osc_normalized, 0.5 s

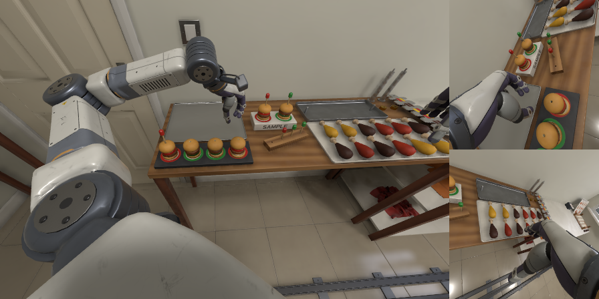R 613 -146 264, 0 0 -100, 100 0 0, 96, tips 15 -12 123, 21 106 124, 4 106 125, -13 107 122, -28 104 102. L 486 300 160, -1 0 -100, -100 7 1, 32, tips 15 -23 124, 24 -70 125, 7 -70 125, -10 -40 66, -22 -39 59. Base. Head 38 47. Camera 113 49 473, 54 42 -73, 61 -79 0

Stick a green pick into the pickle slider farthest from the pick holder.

[0.000, 0.000, 0.000, 0.000, 0.000, 0.000, -1.00, 0.000, 0.000, 0.000, 0.000, 0.000, 0.000, 0.000, 0.000, 0.000, 0.000, 0.000, 0.000, 0.000, 0.000, 0.000, 0.564, -0.479, -0.118, 0.000, 0.000, 0.000, 0.33, 0.000, 0.000, 0.000, 0.000, 0.000, 0.000, 0.000, 0.000, 0.000, 0.000, 0.000, 0.000, 0.000, 0.000, 0.000, 0.000, 0.000, 0.000, 0.000, 0.000]
